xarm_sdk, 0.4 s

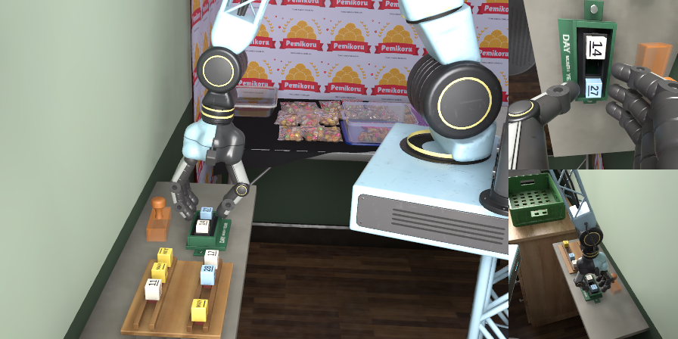R 474 141 53, 11 3 -99, 94 32 11, 38, tips 0 -31 176, 30 31 178, 0 31 179, -30 31 178. Camera -30 1165 599, 34 -86 -38, -93 -38 2
arm.set_servo_cartesian([473.6, 140.6, 52.6, 173.7, 0.5, 108.5])
arm.set_gripper_position(215)
arm.move_thumb(0.0, -30.8, 176.0)
arm.move_index(30.3, 30.9, 178.2)
arm.move_middle(0.0, 30.9, 178.6)
arm.move_ring(-30.3, 30.9, 178.2)

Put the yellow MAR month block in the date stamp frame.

arm.set_servo_cartesian([473.8, 140.9, 72.9, 173.7, 0.5, 108.5])
arm.set_gripper_position(213)
arm.move_thumb(0.0, -30.5, 176.3)
arm.move_index(30.3, 31.0, 178.1)
arm.move_middle(0.0, 31.1, 178.5)
arm.move_ring(-30.3, 31.0, 178.1)
